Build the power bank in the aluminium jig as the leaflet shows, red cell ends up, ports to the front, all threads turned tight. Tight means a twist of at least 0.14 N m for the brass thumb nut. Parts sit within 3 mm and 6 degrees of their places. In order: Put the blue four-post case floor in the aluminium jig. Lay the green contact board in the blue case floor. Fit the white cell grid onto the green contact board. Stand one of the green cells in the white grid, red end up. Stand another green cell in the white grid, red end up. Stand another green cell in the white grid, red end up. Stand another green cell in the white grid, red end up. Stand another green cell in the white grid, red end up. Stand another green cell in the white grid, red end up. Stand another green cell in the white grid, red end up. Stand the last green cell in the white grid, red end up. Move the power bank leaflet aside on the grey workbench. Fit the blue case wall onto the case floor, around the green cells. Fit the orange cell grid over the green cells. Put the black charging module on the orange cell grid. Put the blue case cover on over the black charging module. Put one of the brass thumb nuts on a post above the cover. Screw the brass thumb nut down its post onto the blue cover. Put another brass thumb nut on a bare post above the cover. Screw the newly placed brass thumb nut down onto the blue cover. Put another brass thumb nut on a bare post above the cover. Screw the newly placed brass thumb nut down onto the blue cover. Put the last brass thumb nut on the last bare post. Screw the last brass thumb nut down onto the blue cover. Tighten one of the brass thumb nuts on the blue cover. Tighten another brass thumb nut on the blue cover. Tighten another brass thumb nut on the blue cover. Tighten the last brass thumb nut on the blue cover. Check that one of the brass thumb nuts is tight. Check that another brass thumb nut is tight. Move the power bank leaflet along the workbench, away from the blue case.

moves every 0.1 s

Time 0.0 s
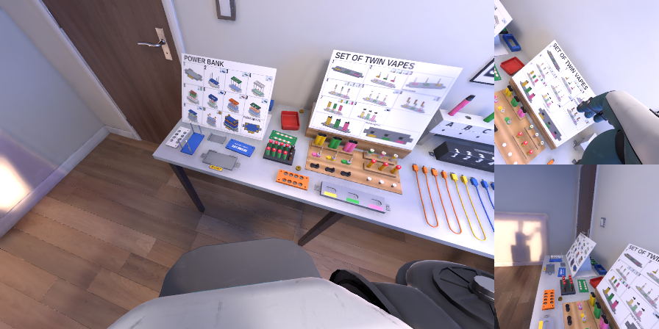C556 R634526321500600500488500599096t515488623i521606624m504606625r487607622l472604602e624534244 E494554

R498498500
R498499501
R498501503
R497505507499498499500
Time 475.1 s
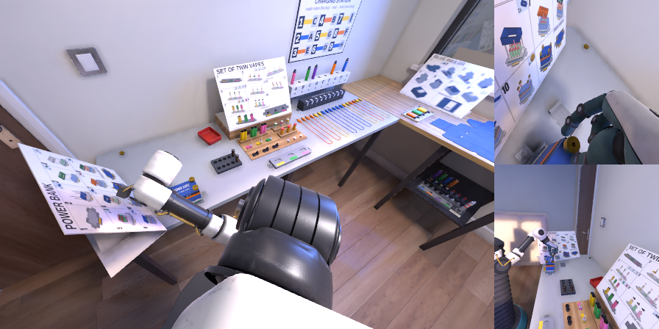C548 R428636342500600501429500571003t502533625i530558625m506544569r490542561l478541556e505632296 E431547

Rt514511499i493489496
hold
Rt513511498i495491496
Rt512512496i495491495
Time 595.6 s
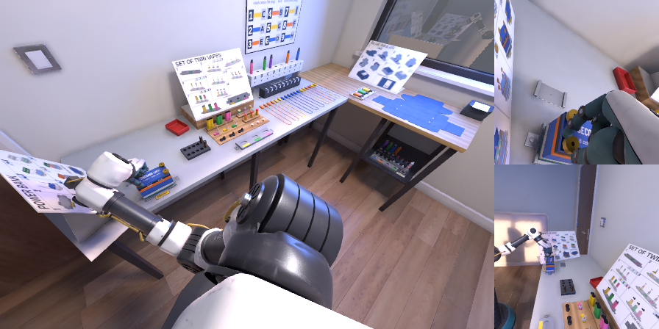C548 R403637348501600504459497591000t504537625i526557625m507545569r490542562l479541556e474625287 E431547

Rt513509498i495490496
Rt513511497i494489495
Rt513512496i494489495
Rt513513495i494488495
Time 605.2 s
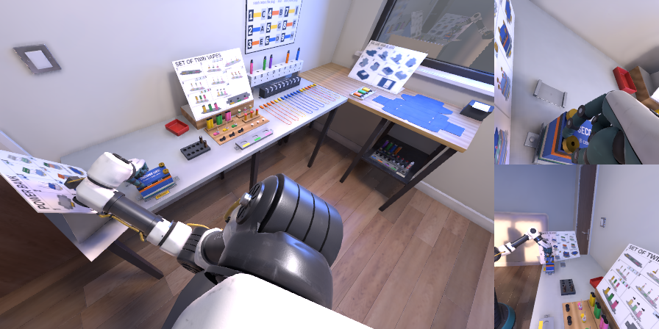C548 R403637348501600503459497591000t503537625i527556625m507545569r490542562l479541556e474625287 E431547

hold
Rt513509498i494490496
Rt513511497i495490495
Rt513512496i494489495
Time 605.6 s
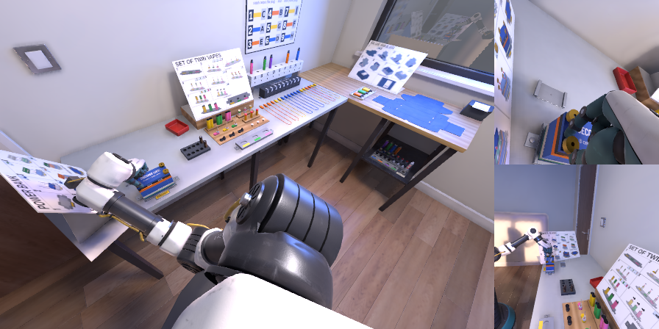C548 R403637348501600504459497591003t506534625i523558626m507545569r490542562l479541556e474625287 E431547

Rt513514495
Rt512515495i496487495
Rt511517494
Ri500486495
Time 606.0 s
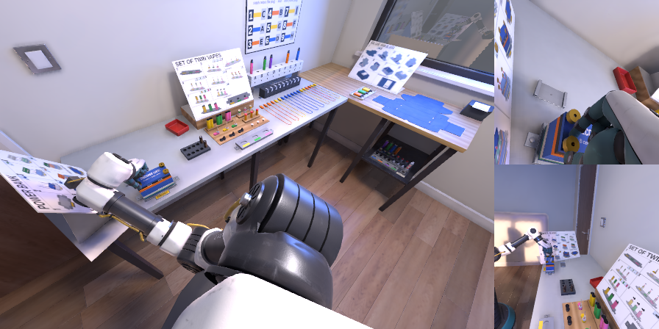C548 R403637348501600503459497591007t513531625i516561626m507545569r490542562l479541556e474625287 E431547

Rt503499500i499503500
Rt501496500i499506500
Rt499496500
Rt494498500i504503500
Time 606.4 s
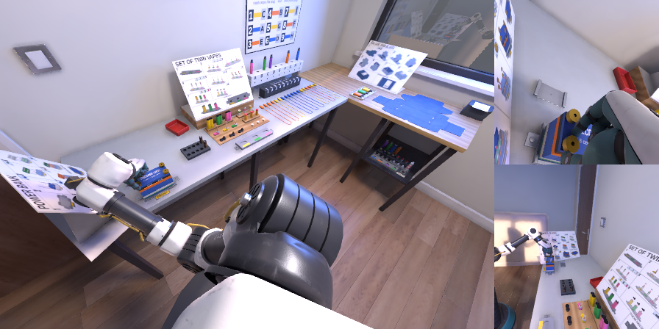C548 R403637348501600504459497591013t515528625i515566626m507545569r490542562l479541556e474625287 E431547

Rt488502500i510499500
Rt486506500i514495500
Rt490508500i511493500
Rt498510499i503491499
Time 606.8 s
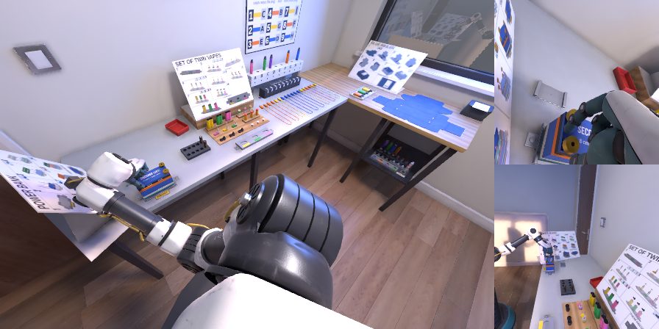C548 R403637348501600503459497591007t501531625i529562626m507545569r490542562l479541556e474625287 E431547

Rt507513499i495487497
Rt512515498i492485495
Rt513509499i494490496
hold
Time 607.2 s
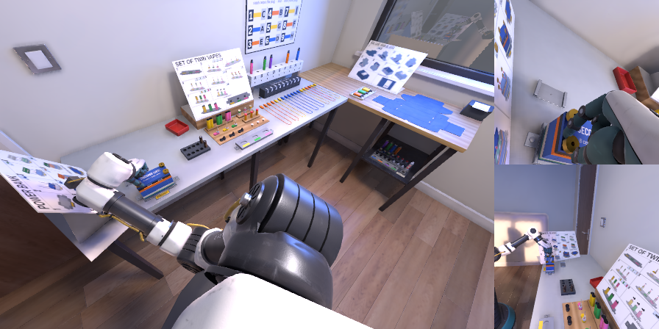C548 R403637348501600503459497591000t503537625i526557625m507545569r490542562l479541556e474625287 E431547

Rt513509498i496490496
Rt513511497i495490496
Rt514512496i495489495
Ri495489495
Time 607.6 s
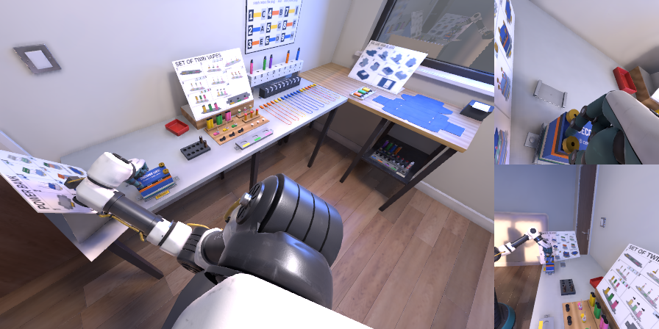C548 R403637348501600503459497591004t506533625i522559626m507545569r490542562l479541556e474625287 E431547

Rt513515495i496487495
hold
hold
Rt503500499i498502500
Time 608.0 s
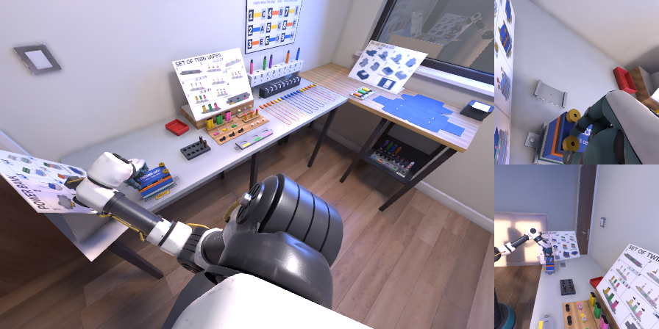C548 R403637348501600503459497591007t514531625i516561626m507545569r490542562l479541556e474625287 E431547

Rt502497499i498505500
Rt502496499i499506500
Rt497497500i502504500
Rt490500500i508500500
